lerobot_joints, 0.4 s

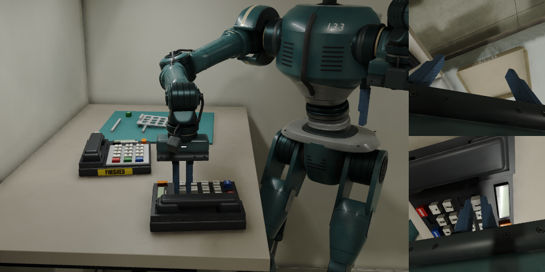R joints 76 13 -78 60 -107 91 4, 571 -75 57, 0 0 -100, 66 -75 0, 15. L joints 123 66 -109 112 106 -96 45, 397 309 238, 0 0 -100, 0 100 0, 110. Torso joints 413. Base. Camera 1300 541 497, -75 -58 -32, -61 79 1
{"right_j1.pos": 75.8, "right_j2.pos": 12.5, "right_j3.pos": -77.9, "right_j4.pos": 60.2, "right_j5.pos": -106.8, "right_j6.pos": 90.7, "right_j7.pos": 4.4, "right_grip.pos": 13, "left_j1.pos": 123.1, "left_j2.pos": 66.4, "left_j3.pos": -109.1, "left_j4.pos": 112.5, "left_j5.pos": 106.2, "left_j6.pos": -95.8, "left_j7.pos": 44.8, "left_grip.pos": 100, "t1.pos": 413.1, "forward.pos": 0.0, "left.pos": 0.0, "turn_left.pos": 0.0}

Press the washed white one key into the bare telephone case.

{"right_j1.pos": 74.1, "right_j2.pos": 11.9, "right_j3.pos": -78.7, "right_j4.pos": 58.5, "right_j5.pos": -107.7, "right_j6.pos": 88.4, "right_j7.pos": 3.6, "right_grip.pos": 0, "left_j1.pos": 123.0, "left_j2.pos": 66.2, "left_j3.pos": -109.1, "left_j4.pos": 112.2, "left_j5.pos": 106.2, "left_j6.pos": -95.7, "left_j7.pos": 44.6, "left_grip.pos": 100, "t1.pos": 413.1, "forward.pos": 0.2, "left.pos": 0.2, "turn_left.pos": 0.0}
